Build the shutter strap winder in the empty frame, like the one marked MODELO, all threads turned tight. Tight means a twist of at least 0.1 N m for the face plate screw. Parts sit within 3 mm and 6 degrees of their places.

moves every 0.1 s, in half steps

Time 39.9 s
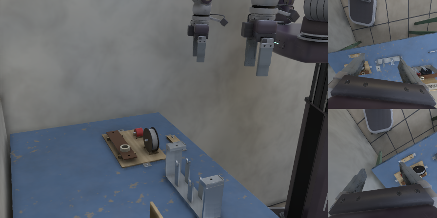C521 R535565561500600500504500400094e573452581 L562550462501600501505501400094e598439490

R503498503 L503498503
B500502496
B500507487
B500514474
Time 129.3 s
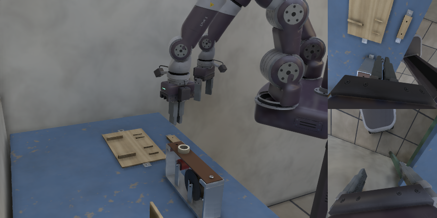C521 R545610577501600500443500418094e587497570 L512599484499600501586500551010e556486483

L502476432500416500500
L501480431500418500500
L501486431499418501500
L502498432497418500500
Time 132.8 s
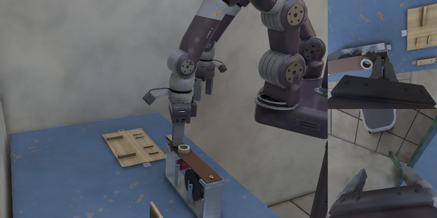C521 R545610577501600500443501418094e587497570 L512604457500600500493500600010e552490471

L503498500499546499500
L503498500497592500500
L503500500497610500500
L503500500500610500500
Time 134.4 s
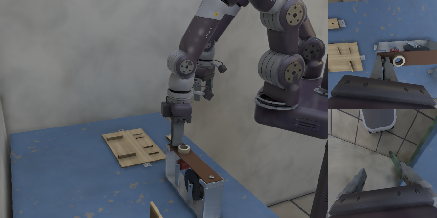C521 R544610577501600500443501418094e587497570 L512604457499600500510500400010e552490471

L510498502500608497500
L508498500497610497500
L508498500497610497500
L508498500497610497500
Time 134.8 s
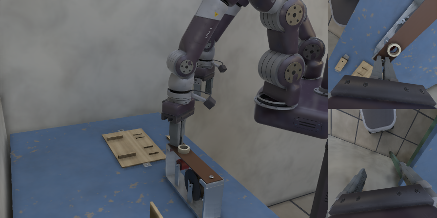C521 R545610577501600500443501418094e587497570 L512604458499600500434499425010e551490471

L508498500499608499500
L509498497499610499500
L509498497497612497500
L507496499497610497500
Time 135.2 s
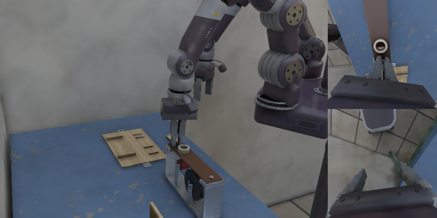C521 R545610577501600500443501418094e587497570 L512604458500600500400500497010e551490471

L506496497499612499500
L506494497499612499500
L506494497497612500500
L506492497497604500500
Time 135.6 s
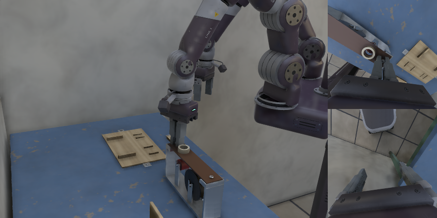C521 R545610577501600500443501418094e587497570 L512604458500600500424500565010e551490471

L504492499497566500500
hold
L504492499500504500500
hold
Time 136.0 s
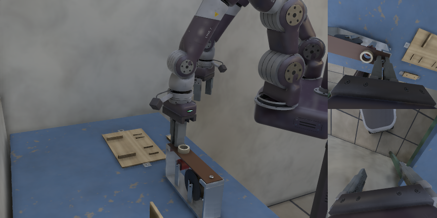C521 R545610577501600500443501418094e587497570 L512604457500600500446500584010e551490471

hold
L503498500500500500500
hold
hold
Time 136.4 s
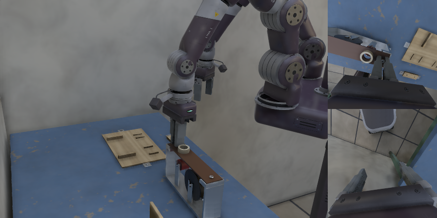C521 R545610577500600500443501418094e587497570 L512604457500600500447500585010e551490471

hold
L504496499500452500510
L504494499500404500507
L504494499500388500500
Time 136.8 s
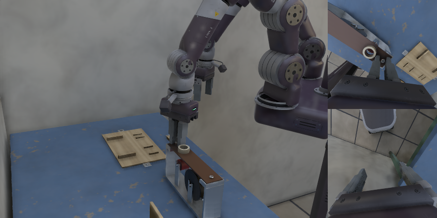C521 R545610577501600500443501418094e587497570 L513604457500600500415500553017e551490471

L503496500501388501500
L501498501501388501500
L501498501500390500500
L503498500500388500500
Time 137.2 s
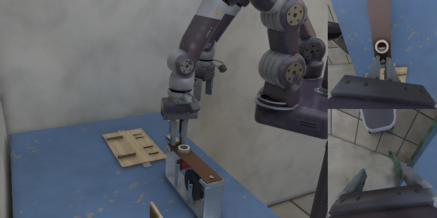C521 R545610577501600500443501418094e587497570 L512604457500600500404500473017e551490471

L503498500501388501500
L503498500501388501500
L503498500501390501500
L503498500500388500500
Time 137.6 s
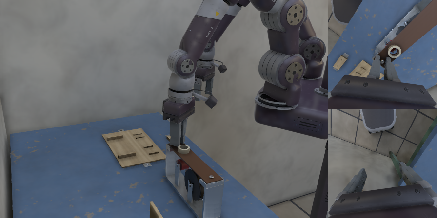C521 R545610577501600500443501418094e587497570 L512604457500600500447500415017e552490471

L503498500500388500500
L501498501501388501500
L503498500501390501500
L503498500501390501500
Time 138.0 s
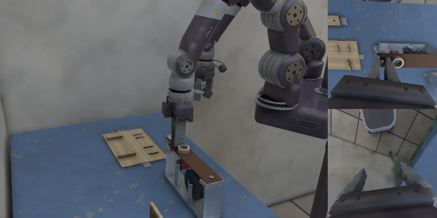C521 R545610577501600500443501418094e587497570 L512604457500600500527500404017e551490471

L503498500501390501500
L503498500501388501500
L503498500501388501500
L501498501501388501500
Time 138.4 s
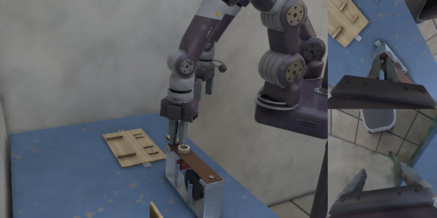C521 R545610577501600500443501418094e587497570 L512604457500600500594500465017e551490471

L503498503501388501500
L504498502501388501500
L503498500501388501500
L503498500501388501500
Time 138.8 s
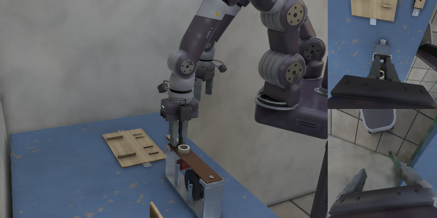C521 R545610577501600500443501418094e587497570 L513604457500600500589500546017e551490471

L503498500500388500500
L503498500500388500500
L501498501501388501500
L503498500501388501500
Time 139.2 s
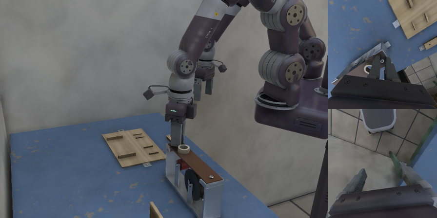C521 R545610577501600500443501418094e587497570 L512604457500600500526500596017e551490471

L503498500501404501483
L503498500499480501500
L503498500497564500500
L503498500499604499500
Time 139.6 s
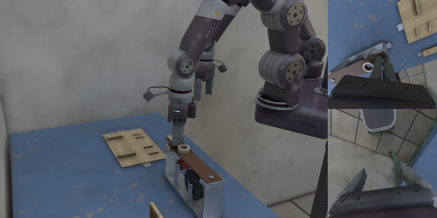C521 R545610577501600500443501418094e587497570 L513604457500600499530501595010e551490471

L501498501500614500500
L503498503500610500500
L503498503499610499500
L503498503499612499500
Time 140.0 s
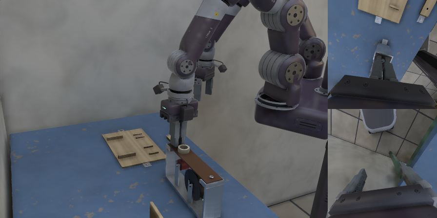C521 R545610577501600500443501418094e587497570 L512604457500600499591501542010e551490471

L504498504499612499500
L506498503501612499500
L506498503500612497500
L507498504500612497500
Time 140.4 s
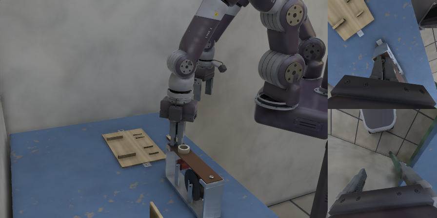C521 R545610577501600500443501418094e587497570 L512604457499600499592500461010e551490471

L507498504499612499500
L508498503500612497500
L508498503500612497500
L508498503500612497500
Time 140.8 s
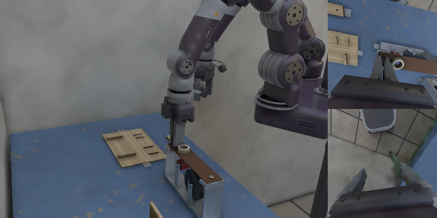C521 R544610577501600500443501418094e587497570 L512604457499600500533501405010e551490471

L510498502497612497500
L510498502497612497500
L510498502497612497500
L508498500500610497500
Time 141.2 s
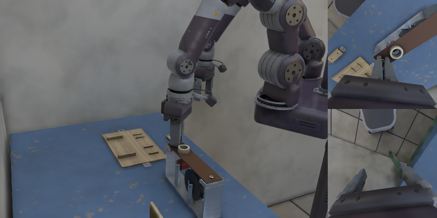C521 R545610577501600500443501418094e587497570 L512604458499600500452499412010e551490471

L510498499500610497500
L510498499497612497500
L509498497496612498500
L509498497499612499500
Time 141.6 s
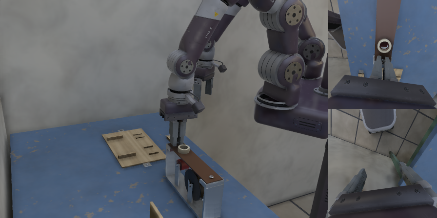C521 R545610577501600500443501418094e587497570 L512604458499600500403499477010e551490471

L507498499499612499500
L506498497496610498500
L506498497496610498500
L506498497499610499500
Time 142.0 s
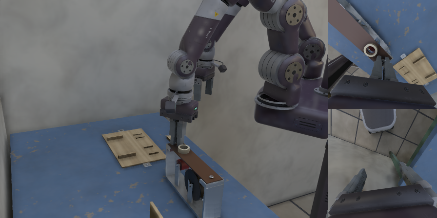C521 R545610577501600500443501418094e587497570 L512604458500600500418500557010e551490471

L506498497499604499500
L504498499499566499500
hold
hold
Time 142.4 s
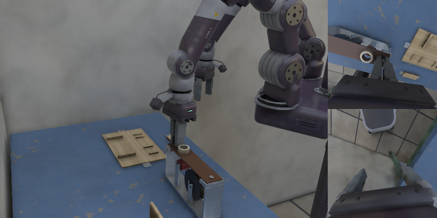C521 R545610577501600500443501418094e587497570 L512604458500600500446500584010e551490471

hold
L504498499500454500510
L504498499500408500507
L504498499500388500500
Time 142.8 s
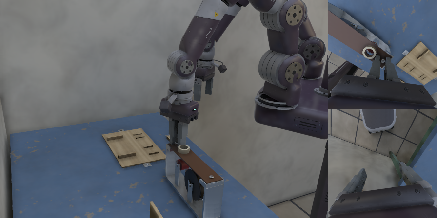C521 R545610577501600500443501418094e587497570 L513604457500600500422500562017e551490471

L503498500500388503500
L501498501500388503500
L501498501501390501500
L503498500503388500500
